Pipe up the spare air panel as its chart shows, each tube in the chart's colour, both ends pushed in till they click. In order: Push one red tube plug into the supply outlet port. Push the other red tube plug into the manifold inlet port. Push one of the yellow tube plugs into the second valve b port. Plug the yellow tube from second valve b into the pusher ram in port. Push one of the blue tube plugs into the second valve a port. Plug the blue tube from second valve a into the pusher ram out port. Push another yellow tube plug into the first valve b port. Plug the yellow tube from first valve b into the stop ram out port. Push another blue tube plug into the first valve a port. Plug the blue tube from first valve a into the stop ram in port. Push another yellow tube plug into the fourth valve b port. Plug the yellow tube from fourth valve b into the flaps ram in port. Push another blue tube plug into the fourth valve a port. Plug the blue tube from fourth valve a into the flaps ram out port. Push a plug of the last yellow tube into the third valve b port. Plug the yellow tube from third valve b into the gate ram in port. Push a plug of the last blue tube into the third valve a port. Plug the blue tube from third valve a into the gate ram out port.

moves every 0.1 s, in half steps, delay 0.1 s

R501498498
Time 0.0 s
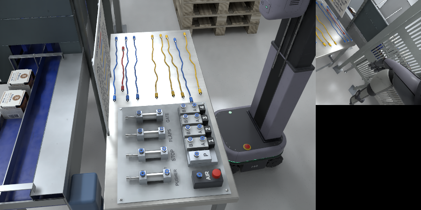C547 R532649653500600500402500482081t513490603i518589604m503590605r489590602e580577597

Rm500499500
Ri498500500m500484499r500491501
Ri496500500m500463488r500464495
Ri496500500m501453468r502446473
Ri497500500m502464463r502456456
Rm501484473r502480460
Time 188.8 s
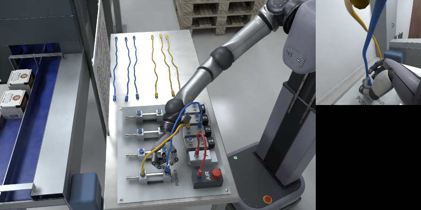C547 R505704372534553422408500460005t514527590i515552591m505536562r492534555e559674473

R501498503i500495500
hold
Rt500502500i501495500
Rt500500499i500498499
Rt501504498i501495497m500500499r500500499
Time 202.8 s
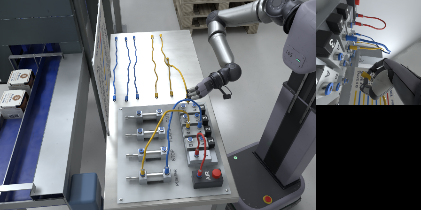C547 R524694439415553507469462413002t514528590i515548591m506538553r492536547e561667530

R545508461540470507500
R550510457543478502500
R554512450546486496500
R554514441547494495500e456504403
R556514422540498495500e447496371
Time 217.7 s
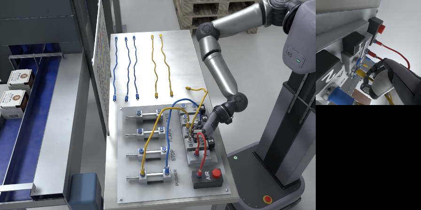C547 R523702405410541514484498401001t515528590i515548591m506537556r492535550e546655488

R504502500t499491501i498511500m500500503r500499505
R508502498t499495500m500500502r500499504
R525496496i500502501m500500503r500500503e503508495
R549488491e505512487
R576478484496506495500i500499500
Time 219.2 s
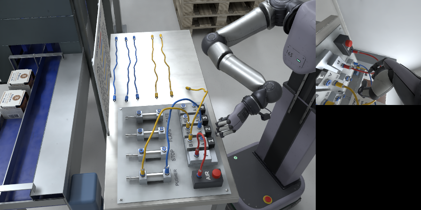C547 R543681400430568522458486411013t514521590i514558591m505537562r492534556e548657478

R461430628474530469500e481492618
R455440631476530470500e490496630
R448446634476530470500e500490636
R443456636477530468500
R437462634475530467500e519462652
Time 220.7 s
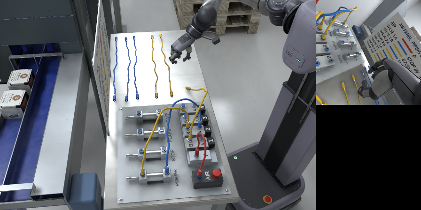C547 R520681476498600499408497460013t514521590i514558591m505537562r492534556e575635555

R557602570493508492500
R551600557
R536590537
R525578521
R514552508
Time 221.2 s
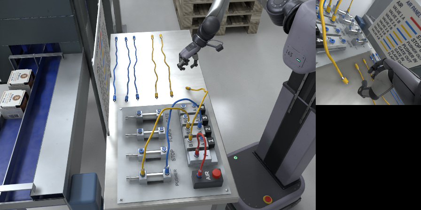C547 R530700487501600496407500464013t514521590i514558591m505537562r492534556e584629560

hold
hold
R501502498
hold
hold
hold
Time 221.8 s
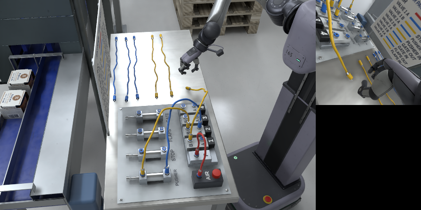C547 R530704488501600496407500463013t514521590i514558591m505537562r492534556e584630559

R499500497
R498502496
hold
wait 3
R504514481504488500500
R506528466510478503500
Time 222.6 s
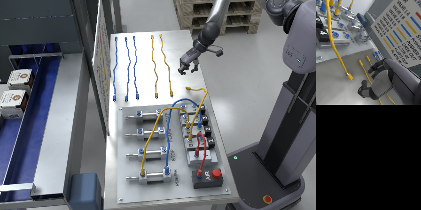C547 R530704487501600496407500463013t514521590i514558591m505537562r492534556e583631559

R508542458511470504500
R507544460512470507500
R504532472
R503518483505488503500
hold
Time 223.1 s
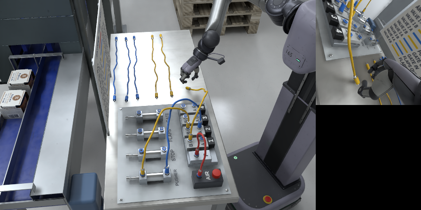C547 R531711481498600503415500448013t514521590i514558591m505537562r492534556e577637556

hold
R501500498500500500500
hold
R500506500502502501500t500501500i500499500
R500518500505506503500t500504499i501496499m500500498r500500498
R500534500509508505500t500501500i500498500m500500499r500500499
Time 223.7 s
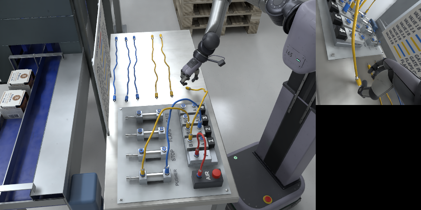C547 R531712481498600504415500447013t515522590i514557591m505537562r492534556e577638556

R499544502509510505500t500504499i501496499m500500499r500500499
R499546502507508504500t500499500i500499500m500500501r500500501
R499540502i500501500
R500528500
R502516501
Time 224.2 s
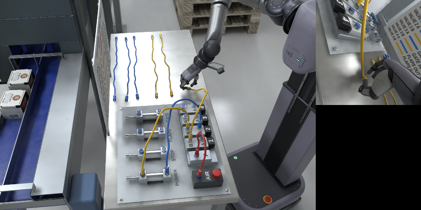C547 R530721482496600508412500452010t514523590i515555591m505536562r492534555e574643553

R501506498
hold
hold
hold
Rt500504501i500496501
hold
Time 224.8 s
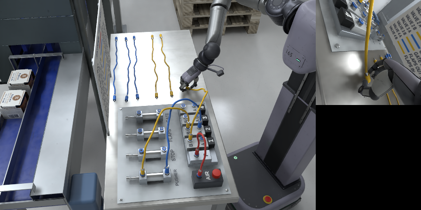C547 R531722482496600508412500452010t515523590i515555591m505536562r492534555e574643553

Rt500504500i500495500
Ri501494500
Rt500502500i501494500
Rt500498500i501495500
Rt501503498i501496497m500500499r500500499
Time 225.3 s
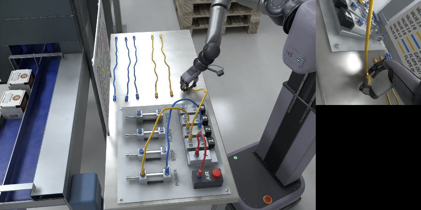C547 R530722482496600508412500452004t514526591i515549593m505536562r492534555e574643553

Rt501509495i501492494m500500497r500500497
Rt501514492i502489491
Rt501513493i502490493m500500497
Rt501512496i502490495m500500497r500500498
Rt501506499i500493498r500500498
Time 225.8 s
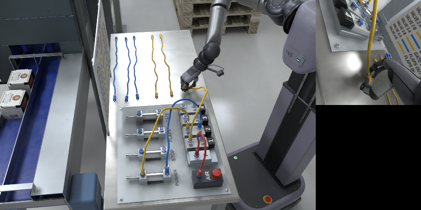C547 R530722482496600508412500452000t514529588i517547590m505537558r492534552e574643553

Rt501504500i499495499m500500497r500500498
Rt502504499i500494497r500500498
Rm500500498r500500498
Rm500500498r500500498
R501496498
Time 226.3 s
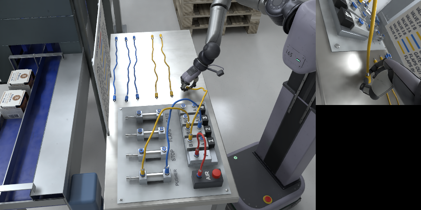C547 R530722482496600508412500452002t515528590i515548592m505537555r492534549e574643553

R499482497
R497464494498500499500m500501499r500501499
R490450481492500498500
R482444462482502495500
R467448433474502492500
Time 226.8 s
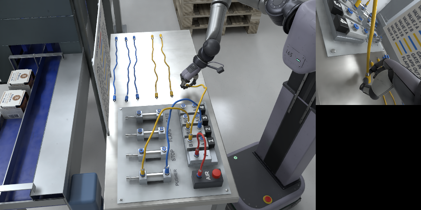C547 R529716479497600505412499452002t515528590i515548592m505538553r492535548e574641554

R457454406468504488500r499501499
R453462385464504486500
R454466375462506485500e446548446
R455470370460506486500
R456472371460506486500t500506497i501493496
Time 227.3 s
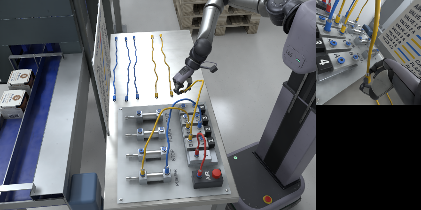C547 R521708457506598481411497455002t515528590i515548592m505538553r491536547e565648545

R448472373460506486500t501508497i502492496
R439472377461506484500t501509496i502491495
R428474380461508484500t501511495i502490494e454540416
R424476383461508484500t502512494i502489493e458538409
R433480381461508484500t502513494i501487492e462538405
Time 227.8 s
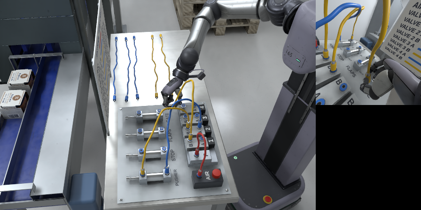C547 R509703432515588455408496461001t514528589i516547591m505538553r491536547e555656529

R444484376461506484500e468536399
R464492371463506484500i503488492e475536398
R481496369465504485500e482536395
R496502378471502486500e488530401
R504506392480502491500e495526412
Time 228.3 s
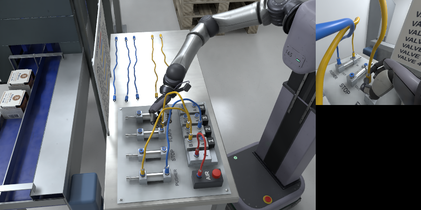C547 R501700406523571434407498464001t514529589i516547591m505538553r491536547e550663508

R506514418489500496500
R505522443
R505520468497500501500t503508497i502492495m500500499
Rt502504499i501495498
Ri501495497
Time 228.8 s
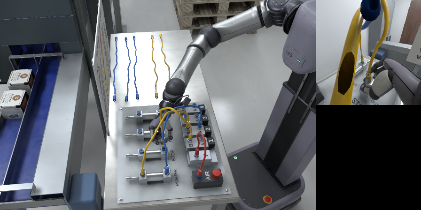C547 R502704394525567430407498464001t515528590i516547592m505538552r491536547e550666498

hold
hold
hold
Rt500505498i501495498
Rt500506497i501495498m500500501
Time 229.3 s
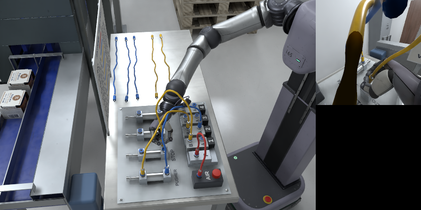C547 R502704394525567430407498465000t516532589i517543589m505538552r491536547e550666498

R503498499t500506497i501495498
hold
Rt500508497i500493497
hold
Rt501509496i500493496
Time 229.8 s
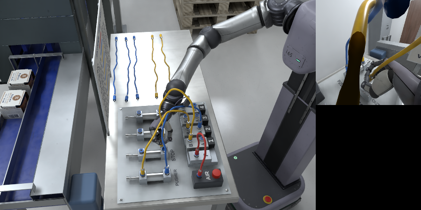C547 R502704394525567430407498465000t515533589i517541590m505538553r491536547e550666498

Rt502511495i501491495
Ri502491494
Rt502510495i502492495
Ri502491494
hold
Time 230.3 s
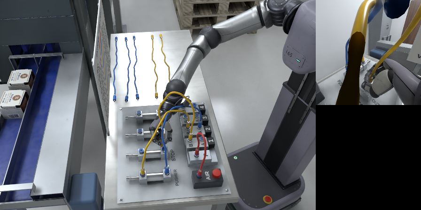C547 R502704394525567430407498465000t514533590i516541591m505538553r491536547e550666498

hold
hold
R520500493
R535498488
R535498488
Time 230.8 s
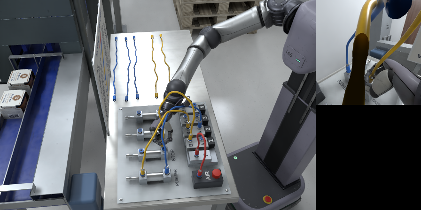C547 R504704393525567430407498464000t514533590i516541591m505538553r491536547e550667498

Rt502511494
Ri502490493
hold
Rt502512494
Rt502512493
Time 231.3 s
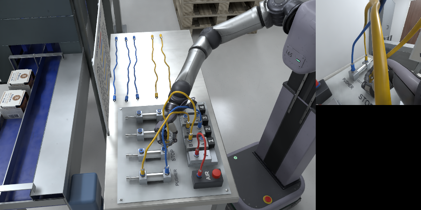C547 R507704393525567430406498465000t514533590i517541591m505538553r491536547e551667499

Ri502489492
Rt502512493
Rt502513493
R500502500t502513492
R499504502i502488491
R497506505
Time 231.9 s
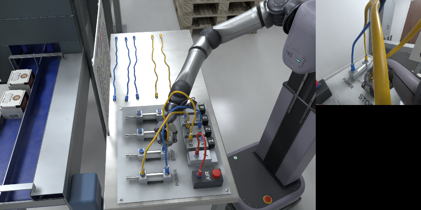C547 R506704393525567430407498465000t514534590i517541591m505538553r491536547e551667499

R495506504
R494508503t503514492i503488491
R496510500i503487490
R498510496t503514491
hold
